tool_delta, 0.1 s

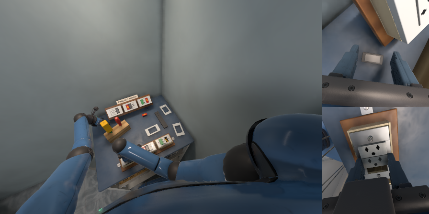R -218 786 199, -1 100 0, -44 -1 90, 46. L -479 789 487, 22 86 45, 89 0 -45, 62. Base. Camera 851, 0 78 63, 100 0 0

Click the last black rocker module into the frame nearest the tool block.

R500499509501500500491 L499498502500500500500 B500500500
